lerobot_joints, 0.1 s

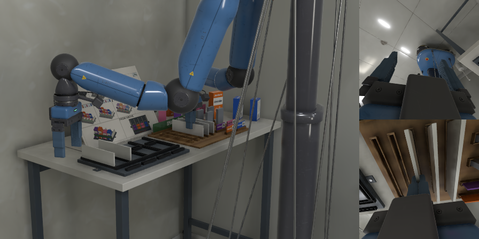R joints 44 0 90 0 -90 -20, 337 -461 45, 0 0 -100, -41 -91 0, 5. L joints 15 13 97 0 -110 -15, 495 328 175, 0 0 -100, 0 -100 0, 94. Torso joints 832. Base. Camera -177 1686 640, 24 -94 -25, -97 -25 0
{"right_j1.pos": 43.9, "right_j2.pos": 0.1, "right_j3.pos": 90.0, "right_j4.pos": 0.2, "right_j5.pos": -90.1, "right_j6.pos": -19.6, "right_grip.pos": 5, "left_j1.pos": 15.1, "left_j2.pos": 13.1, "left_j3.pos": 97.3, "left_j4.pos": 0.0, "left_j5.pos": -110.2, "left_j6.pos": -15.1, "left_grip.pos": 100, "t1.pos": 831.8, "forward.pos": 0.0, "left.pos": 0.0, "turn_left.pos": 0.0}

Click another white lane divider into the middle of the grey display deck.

{"right_j1.pos": 43.8, "right_j2.pos": 0.0, "right_j3.pos": 91.2, "right_j4.pos": 0.2, "right_j5.pos": -91.2, "right_j6.pos": -19.6, "right_grip.pos": 0, "left_j1.pos": 15.1, "left_j2.pos": 13.1, "left_j3.pos": 97.3, "left_j4.pos": 0.0, "left_j5.pos": -110.2, "left_j6.pos": -15.1, "left_grip.pos": 100, "t1.pos": 831.9, "forward.pos": 0.1, "left.pos": 0.0, "turn_left.pos": 0.0}
